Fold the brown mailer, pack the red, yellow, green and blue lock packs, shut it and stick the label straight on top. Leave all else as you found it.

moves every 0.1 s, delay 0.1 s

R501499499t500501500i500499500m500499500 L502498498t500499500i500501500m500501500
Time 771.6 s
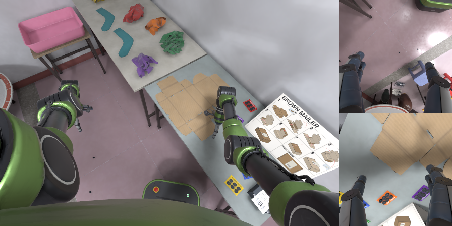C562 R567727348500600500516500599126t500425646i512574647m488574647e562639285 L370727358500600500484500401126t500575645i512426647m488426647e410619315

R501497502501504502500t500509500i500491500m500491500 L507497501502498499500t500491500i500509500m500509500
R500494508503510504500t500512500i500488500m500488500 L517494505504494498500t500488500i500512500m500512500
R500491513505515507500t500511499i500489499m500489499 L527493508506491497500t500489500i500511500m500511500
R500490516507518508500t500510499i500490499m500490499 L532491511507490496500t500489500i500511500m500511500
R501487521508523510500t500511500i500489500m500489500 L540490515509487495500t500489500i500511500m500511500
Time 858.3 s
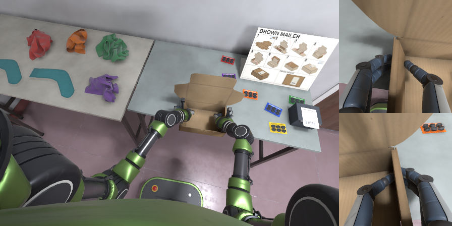C562 R575708355521566572597496476003t500492643i512512647m488513644e555654230 L519705363511574567599500484025t500527646i512485648m488485647e449654256

Lt500478492i500517493m500515494
Lt500472488i500522490m500520491
Lt500476490i500522490
L500499499m500520491
hold
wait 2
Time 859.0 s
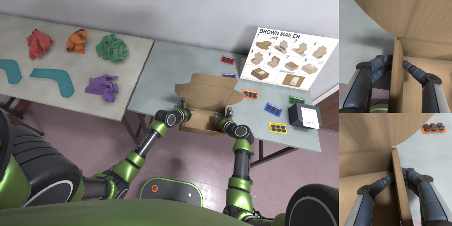C562 R575708355521566572597496476003t500492643i512512647m488513644e555654230 L519704363511573567599499484017t500522644i512487646m488487645e449654256

L500501499499500500500t500482493i500516493m500515494
L500503499498500501500t500494498i500506498m500505498
L501504500497500501500t500501500i500499500m500499500
L501504500497500501500t500502500i500499500m500498500
L501505500497500501500t500501500
L500505500497500501500
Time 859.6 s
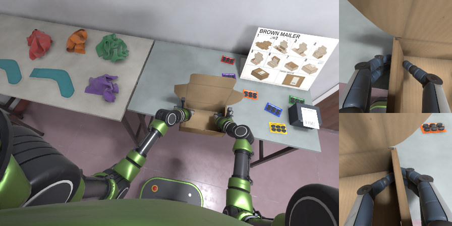C562 R575708355521566572597496476003t500492643i512512647m488513644e555654230 L519705363510575565599500485022t500524644i512485647m488484646e450654257

Rt500518490i500474486 Lm500501500
Lt500499500
L500502499
Lm500502499
Lt500498500i500502499
hold
L500500499t500493498i500508497m500506498
L500499499502500499500t500483494i500515494m500513495
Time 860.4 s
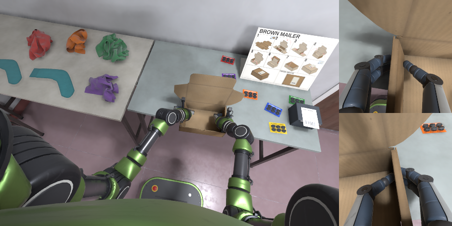C562 R575708355521566572597496476003t500492643i512512647m488513644e555654230 L519707363510577563599500485023t500524644i512485646m488485646e450654258

L500497499503500499500t500475490i500521491m500519492
hold
L500497499503500500500i500520491m500518492
L500497499
L500497499502500500500
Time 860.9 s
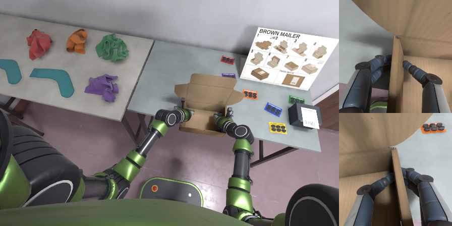C562 R575708355521566572597496476003t500492643i512512647m488513644e555654230 L519706363510575566599500485019t500522644i512486646m488486645e449654257

L500497500502500500500
R499504498 L499497500
hold
hold
hold
L499499499500500497500
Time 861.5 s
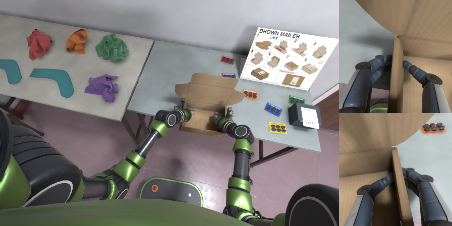C562 R574708355521566572597496476003t500492643i512512647m488513644e554654230 L519705363510574567599500485018t500522644i512487646m488487645e449654256

L499500500500500494500
L499500500500500492500
L499500500500500492500
L499499499499500492500
L499500499499500492500
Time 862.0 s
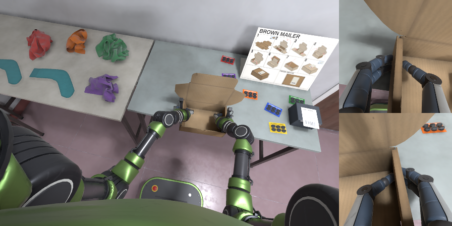C562 R575708355521566572597496476003t500492643i512512647m488513644e555654230 L519705363516573567599493485016t500520644i512488646m488487644e448654255

L500500499499500491500
L500500499499500492500
L501500499499500494500t500486494i500517493m500518494
hold
hold
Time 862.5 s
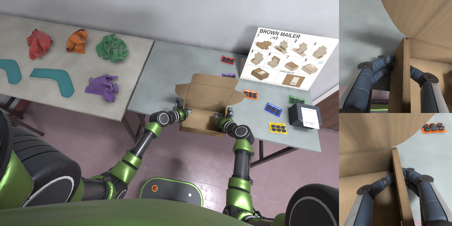C562 R575708355521566572597496476003t500492643i512512647m488513644e555654230 L518705363523572565597482485005t500513641i512493644m488490643e448654254

Lm500518493
hold
hold
L503502498502501506500t500489495i500511495m500512496
L504504499503500513500t500493497i500508496m500509497
L505505499505500517500t500495498i500506497m500507498
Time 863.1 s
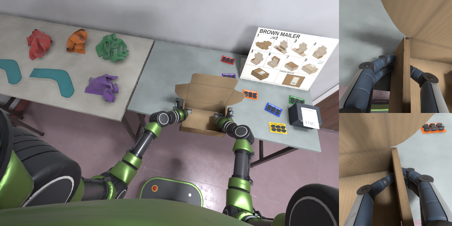C562 R575708355521566572597496476003t500492643i512512647m488513644e555654230 L518706363521572566598485485005t500514642i512493645m488491644e448654254

L505505499505500516500t500498500i500505498m500505499
L504505499505500510500t500499500
L502506499505500505500t500501501
L502508499505500502500t500502501
L502510499505501501500i500506498m500504499
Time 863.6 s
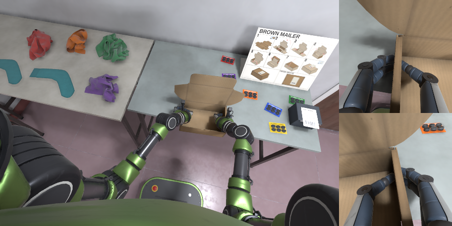C562 R575708355521566572597496475003t500492643i512512647m488513644e555654230 L518707364508569572599503485007t500515643i512491646m488491645e449654256

L502512498505501500500i500505498m500503499
L501514498505501500500i500504499m500502500
hold
L501514498
hold
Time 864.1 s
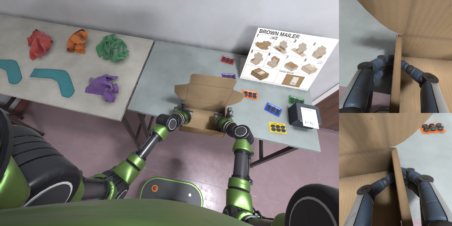C562 R575708356521566572597496475003t500492643i512512647m488513644e555654231 L518708364508568573599504485008t500515643i512490646m488490645e449654257

Lt500498500i500506499m500504499
Rt500517492i500473486m500487494
Li500506498
Rt500512495i500477489m500491496 L502511498m500504499
R499502499t500509497i500480491m500494498 L501507498503501500500
R499501501500500500500t500506498i500482492m500496498 L501503501502501500500
R498500504t500505499i500484493m500497499 L499500505501501499500
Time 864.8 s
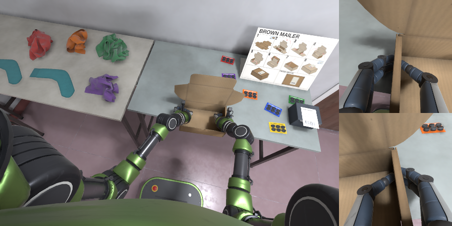C562 R575708356521566572597496475004t500492644i512512647m488514644e555654231 L518708364508570571599504485007t500515644i512491646m488491646e449654257

R495500511500501500500t500504499i500485493m500498499 L497499513502501499500
R492500519t500503499i500486494m500499499 L495499523502502499500
R490500525500502500500 L493500530502503500500t500497499i500507498m500504499
R490500527500502500500t500503499i500487494 L492500532501504500500
R489500528501503500500t500502500i500487495m500499500 L492500533
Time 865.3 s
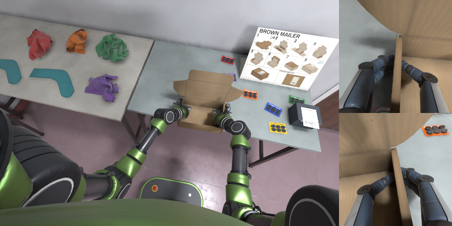C562 R573708361523566571596495473005t500491644i512512647m488515644e556654234 L516707371510569571598504483006t500515644i512491646m488491646e451654260

R489500527 L492500533501503500500
R489500527500502501500m500500501 L492500533501503500500m500504498
R488500528500502501500i500488495 L492500533501504499500
R490500523500502500500t500502499 L493500527
R493500514m500502500 L495500516m500504499
